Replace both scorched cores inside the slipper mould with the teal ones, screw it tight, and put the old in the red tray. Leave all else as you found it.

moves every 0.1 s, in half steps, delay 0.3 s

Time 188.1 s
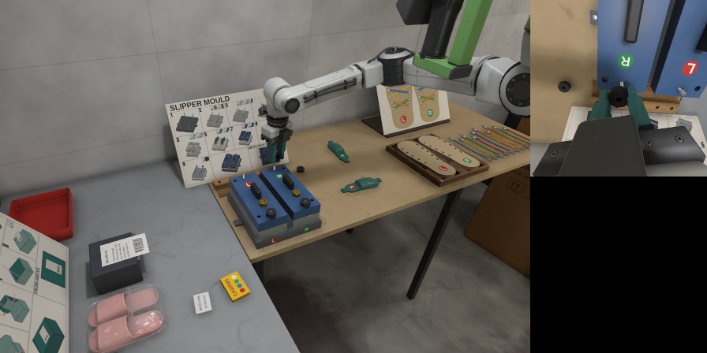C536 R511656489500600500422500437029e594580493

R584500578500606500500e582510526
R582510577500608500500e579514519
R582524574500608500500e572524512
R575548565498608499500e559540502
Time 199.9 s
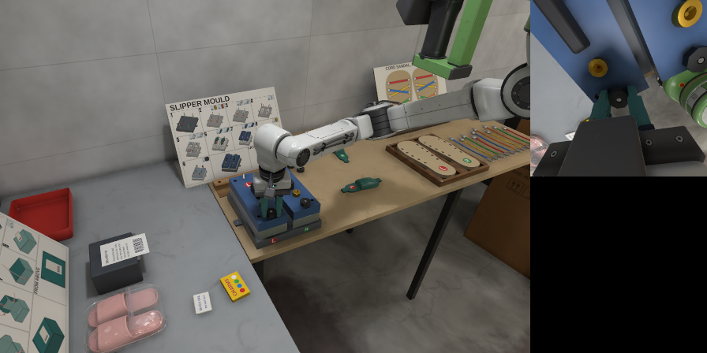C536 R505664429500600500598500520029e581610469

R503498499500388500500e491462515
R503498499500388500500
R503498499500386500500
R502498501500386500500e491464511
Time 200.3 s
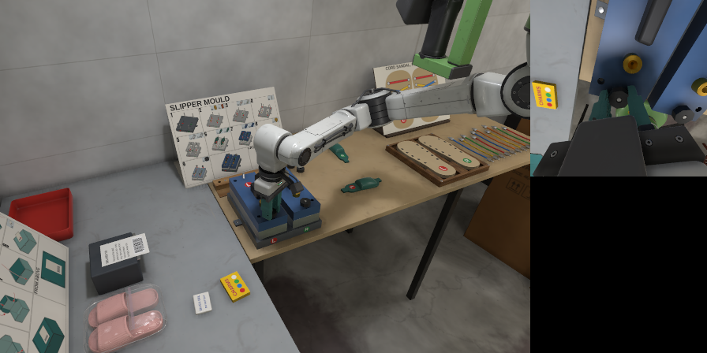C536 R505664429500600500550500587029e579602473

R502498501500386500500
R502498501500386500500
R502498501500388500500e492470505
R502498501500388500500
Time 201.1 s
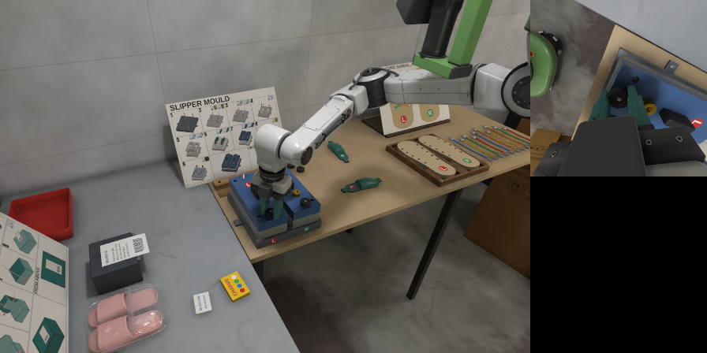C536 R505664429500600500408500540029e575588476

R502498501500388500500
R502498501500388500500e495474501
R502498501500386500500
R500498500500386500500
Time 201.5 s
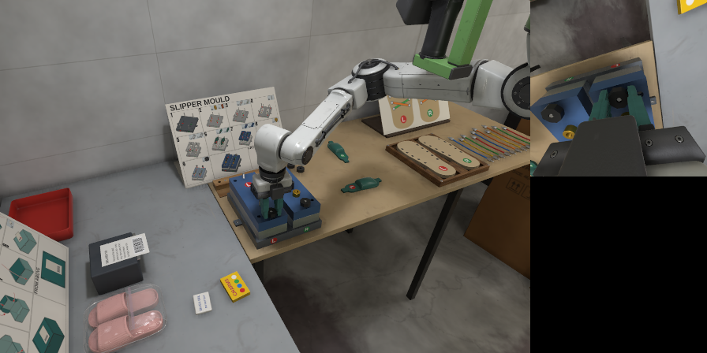C536 R505664429500600500410500457029e573583476

R500498500500386500500e496478500
R500498500500392500510
R500498500500412500509
R500498500500438500500
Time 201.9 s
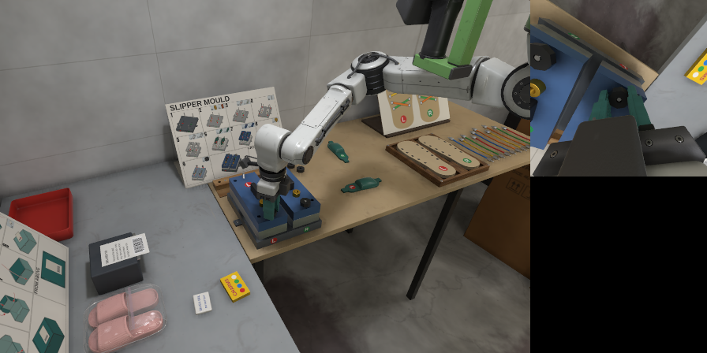C536 R505664429500600500472500404029e572579476

R500498500500468500500
hold
hold
hold
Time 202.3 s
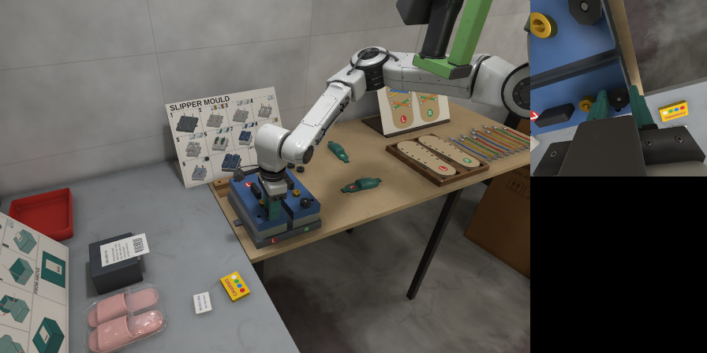C536 R505664429500600500536500407038e571576476

hold
R500498500500546500500e500500500
R500498500500594500500
R500500500500612500500e507512504
R500500500500612500500
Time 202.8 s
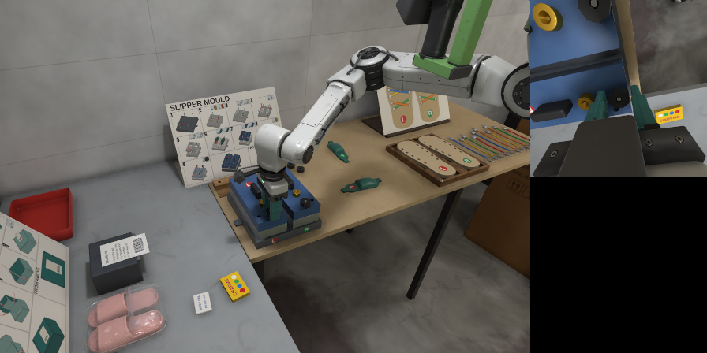C536 R505664429500600500536500407038e571576476

R500500500500612500500
R501500498500612500500e508520502
R502500501500612500500
R500500500500612500500e505522499
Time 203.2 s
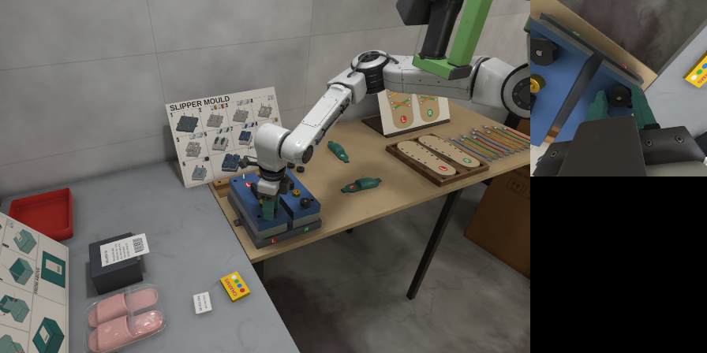C536 R505664429500600500466500406038e572578476

R500500500500612500500
R501498498500612500500e505520499
R502500501500614500500
R500500500500614500500e505526496
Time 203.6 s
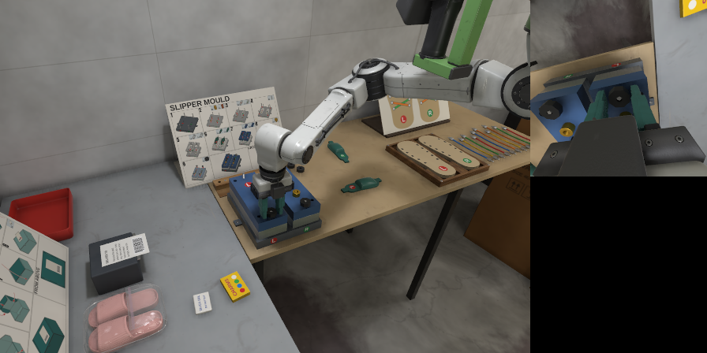C536 R505664429500600500404500472038e573583476

R500500500500612500500
R500498500500612500500e505524496
R500500500500612500500
R500500500500612500500
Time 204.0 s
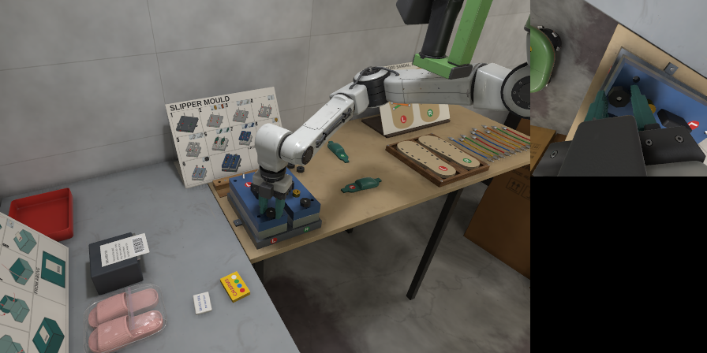C536 R505664429500600500415500553038e575589476

R500500500500612500500e507528492
R500500500500612500500
R501500498500612500500
R500500500500612500500e509532489
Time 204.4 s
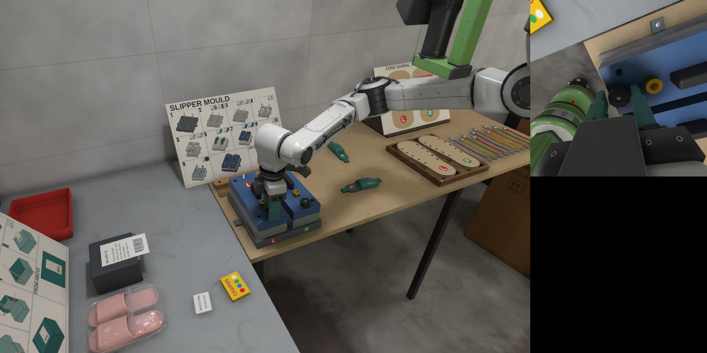C536 R505664429500600500483500598038e577595475

R500498500500612500500
R500498500500612500500
R503500499500614500500e510536483
R501500498500614500500
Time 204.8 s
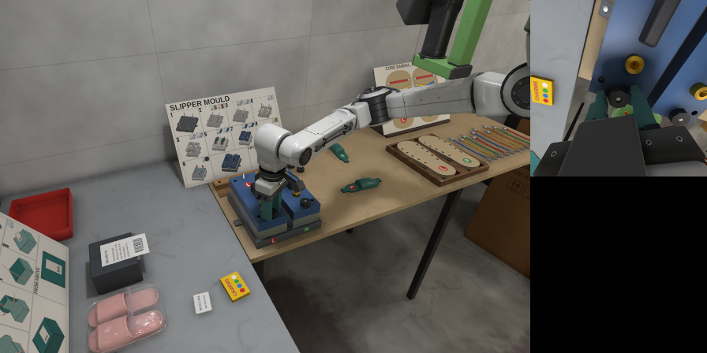C536 R505664429500600500562500579038e579602473

R500500500500612500500e510534480
R500500500500608500482
R500500500500586500500
R501500498500560500500e503518488
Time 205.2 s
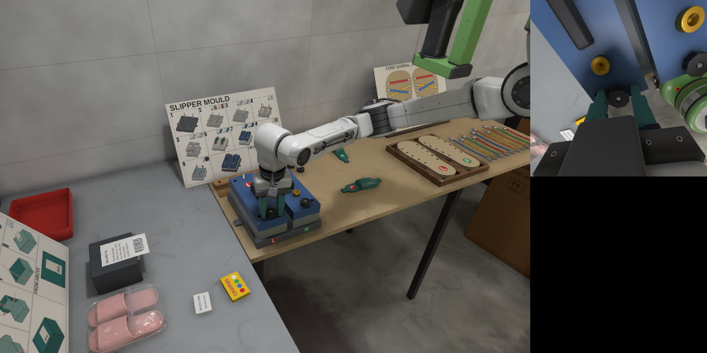C536 R505664429500600500599500517038e581610469

R500500500502532501500
hold
hold
hold
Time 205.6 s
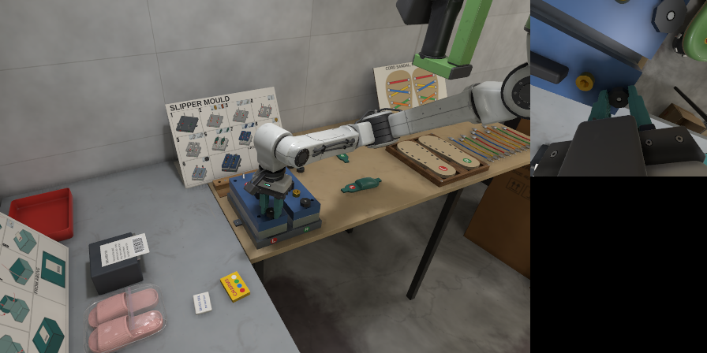C536 R505664429500600500587500451030e582616465

hold
R500498500500454500500
R500498500500406500500e491468523
R500498500500388500500
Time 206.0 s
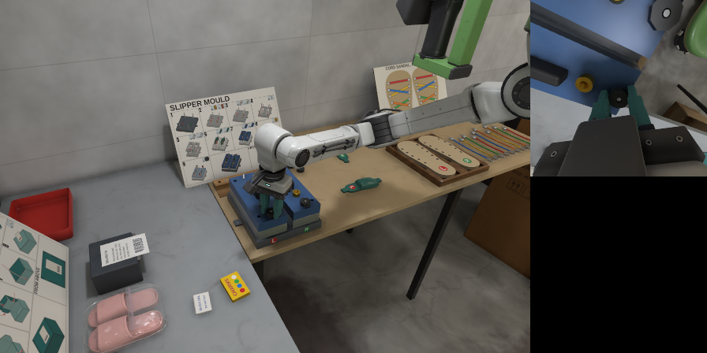C536 R505664429500600500587500450029e582616465

R501498498500388500500e490460524
R501498498500388500500
R501498498500388500500e490462517
R503498499500388500500
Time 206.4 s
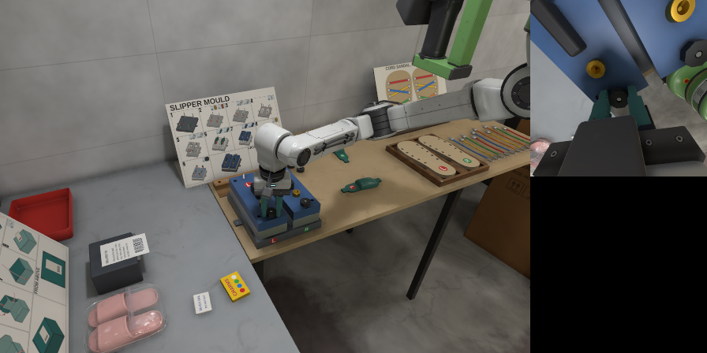C536 R505664429500600500600500502029e581611468

R503498499501386498500e489462514
R503498499501386498500
R503498499500388500500e489466510
R503498499500388500500
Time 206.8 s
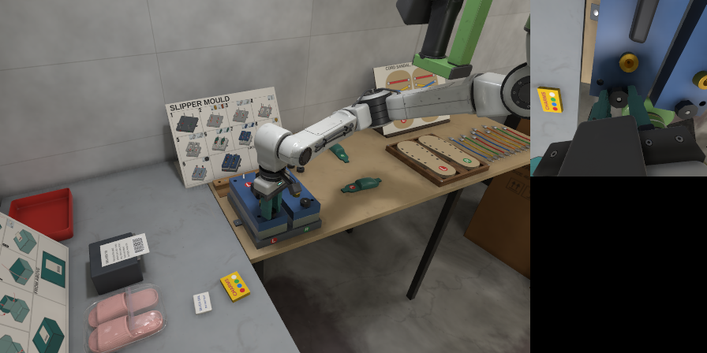C536 R505664429500600500557500582029e579603472

R502498501501388498500e489464507
R502498501501388498500
R502498501500388500500e491466507
R502498501502386501500
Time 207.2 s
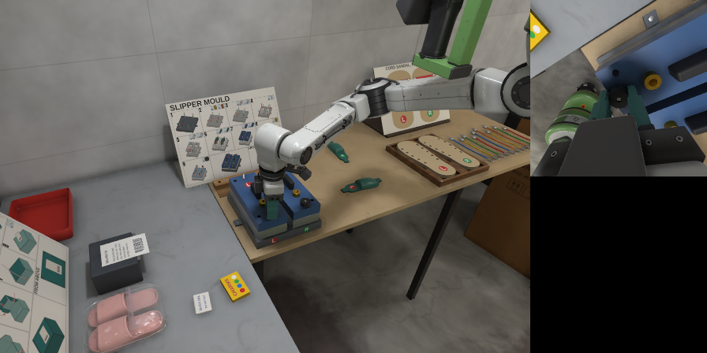C536 R505664429500600500477500597029e577596475

R502498501502386501500
R502498501502388501500e490474501
R502498501502388501500
R501498503502388501500e492472502
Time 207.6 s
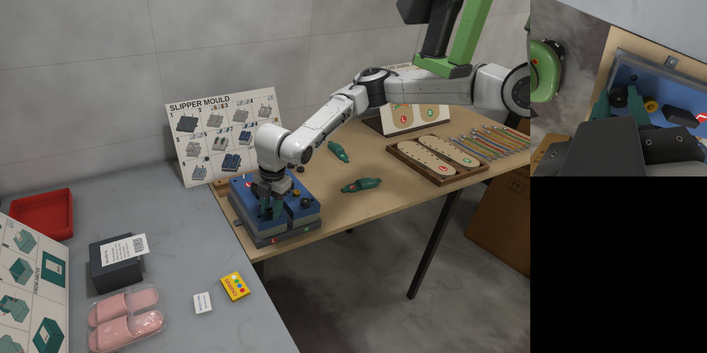C536 R505664429500600499412500548029e575589476

R501498503502388501500
R501498503500386500500e493474500
R501498503500386500500
R499498502500388500500e492480498
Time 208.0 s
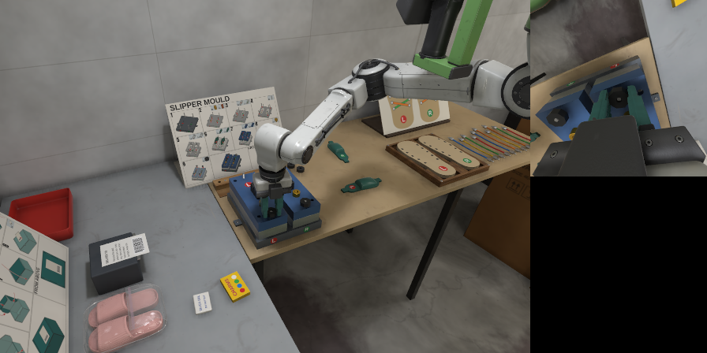C536 R505664429500600500406500467029e573584476

R499498502500388500500
R499498502499388502500e494482499
R499498502500392500510
R500498500500412500509
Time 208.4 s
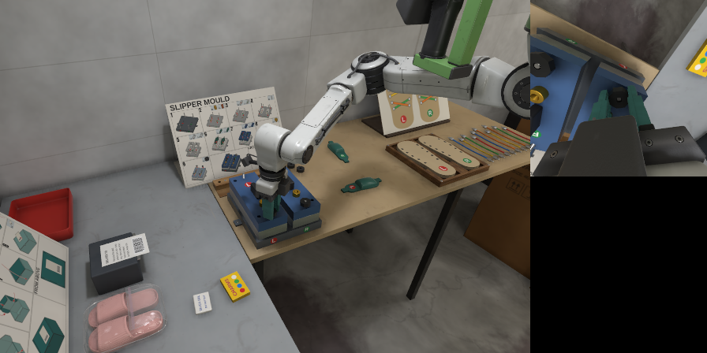C536 R505664429500600500462500408029e572579476

R500498500499438502500e499486502
R500498500499468502500
R500500500500490500500
hold
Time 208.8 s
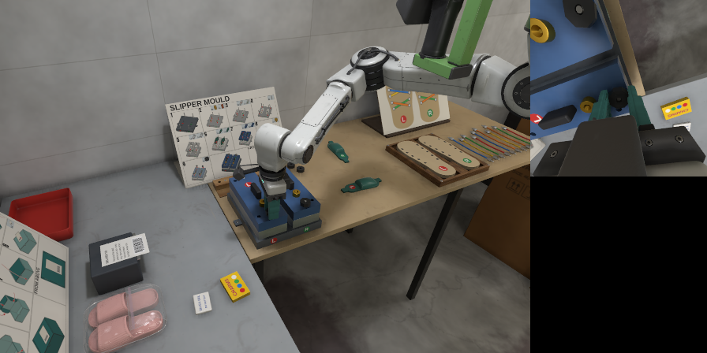C536 R505664429500600500532500405033e571576476

hold
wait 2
R500498500500546500500
R500498500500594500500
R500500500500612500500e503518499
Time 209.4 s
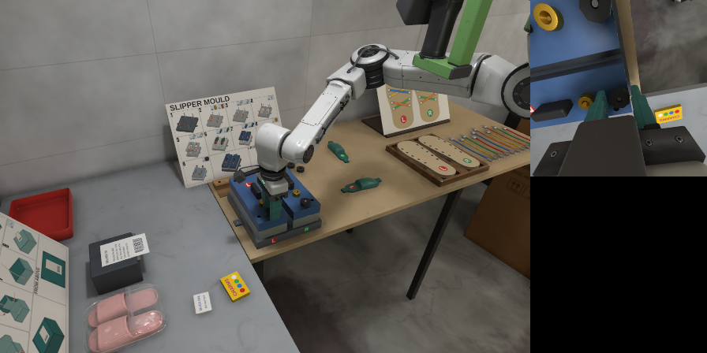C536 R505664429500600500540500408038e571574476

R501500498500612500500
R501500498500612500500e503518499
R500500500500614500500
R499498502500614500500e504520500
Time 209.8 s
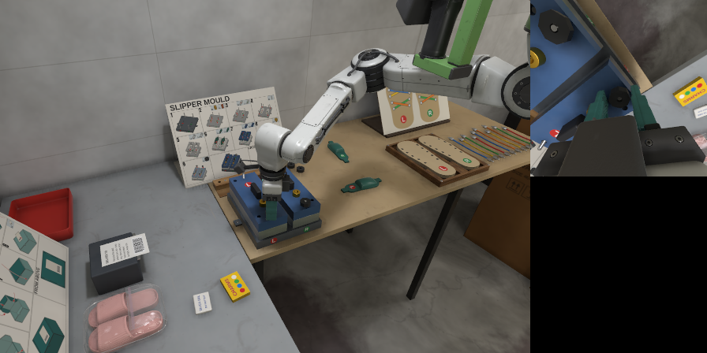C536 R505664429500600500486500401038e572577476

R502500501500614500500
R500498500500612500500e506516501
R501500498500612500500
R500500500500612500500
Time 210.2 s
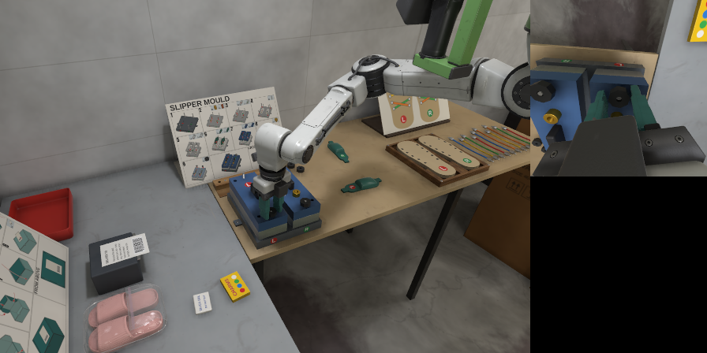C536 R505664429500600500417500444038e573581476

R500500500500614500500e507526497
R500500500500614500500
R500500500500612500500e507524497
R502500501500612500500
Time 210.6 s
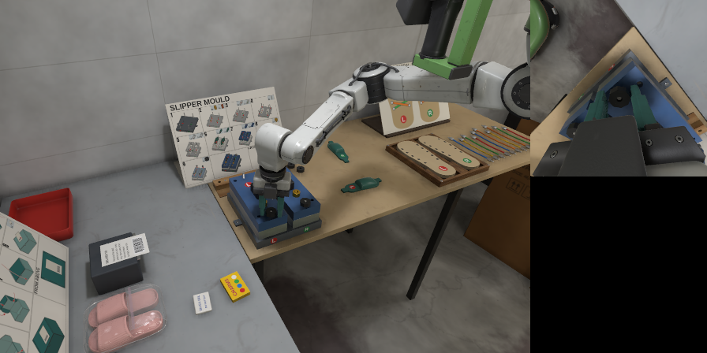C536 R505664429500600500403500525038e575587476

R500498500500612500500
R501500498500614500500e507530492
R501500498500614500500
R500500500500612500500
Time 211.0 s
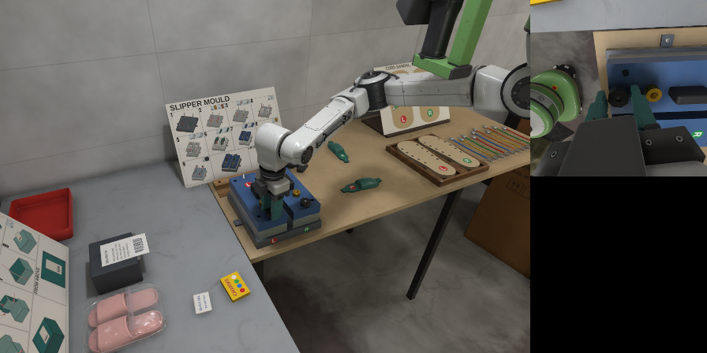C536 R505664429500600500454500589038e576592476

R500500500500612500500e509532489
R500500500500612500500
R500498500500612500500e508532486
R501500498500614500500
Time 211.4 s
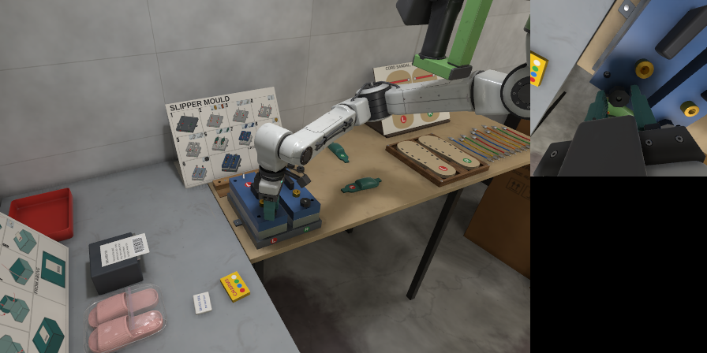C536 R505664429500600500536500593038e578600474

R500500500500614500500e510534483
R501500498500612500500
R500500500500608500482e508534479
R501500498500586500500
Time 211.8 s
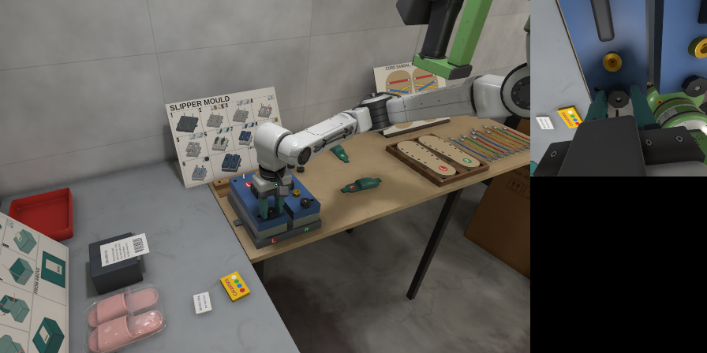C536 R505664429500600500594500535038e580607471

R500500500502560501500
R500500500502532501500
hold
hold
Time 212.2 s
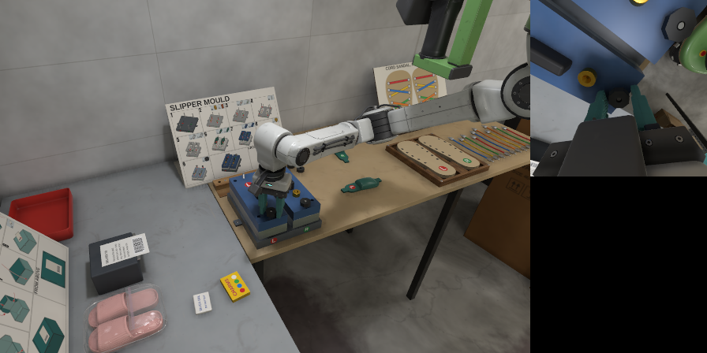C536 R505664429500600499592500461037e582614466

R500500500500500500500
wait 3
R500500500500454500500e496480514
R500500500500406500500
R502500501500388500500e492462525
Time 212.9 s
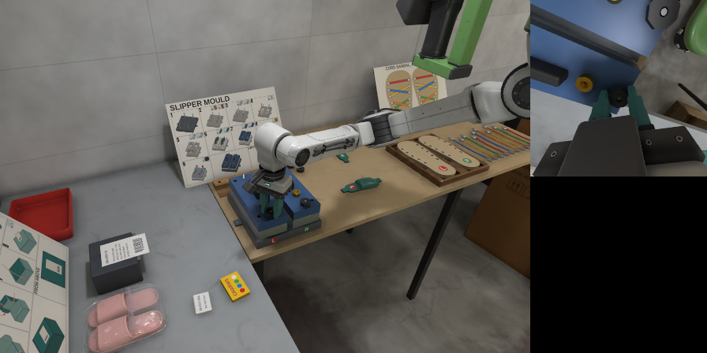C536 R505664429500600500586500448029e582616465

R502500501500386500500
R500500500500386500500e489460522
R500500500500388500500
R502500501500388500500
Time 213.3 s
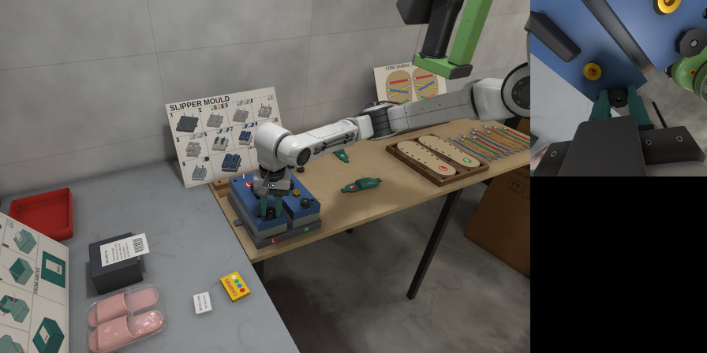C536 R505664429500600500600500500029e581610469

R502500501500386500500e489460514
R502500501500386500500
R502500501500388500500
R502500501500388500500e490468508
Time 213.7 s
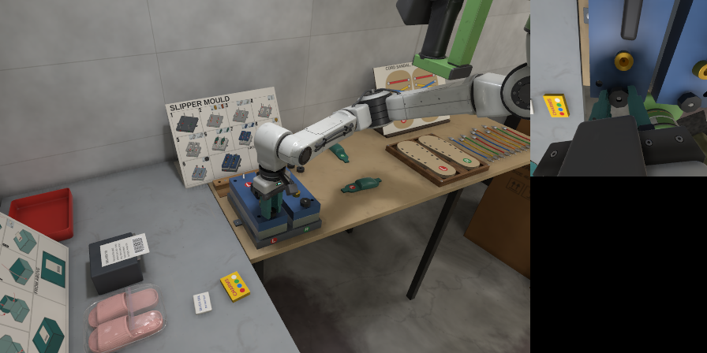C536 R505664429500600500566500575029e579603473

R502500501500386500500
R502500501500386500500
R502500501502388501500e490468506
R502500501502388501500
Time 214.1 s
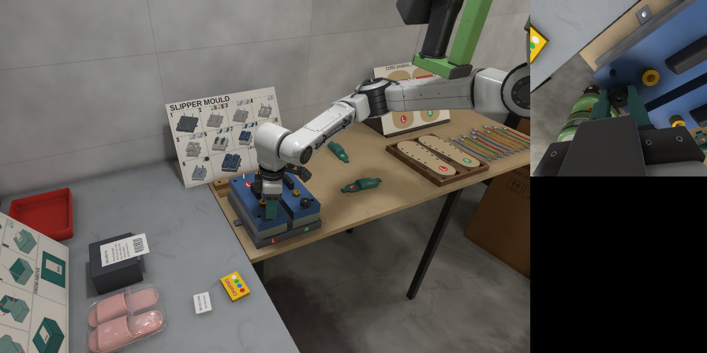C536 R505664429500600500499500600029e577595475

R502500501500388500500
R502500501502386501500e492472502
R502500501502386501500
R502500501500386500500
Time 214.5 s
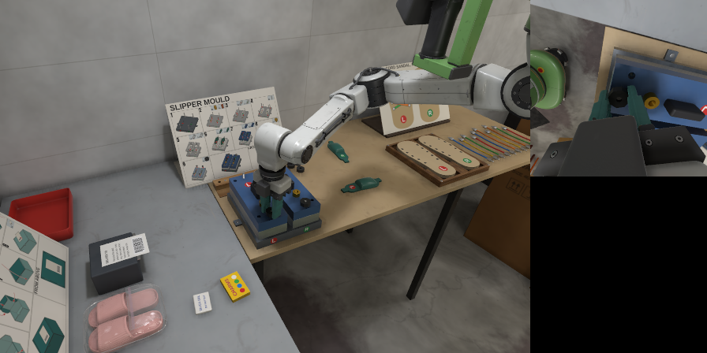C536 R505663429500600500418500557029e575588476

R502500501500388500500e493476500
R502500501502388501500
R500500500500386500500e494478499
R500500500500386500500
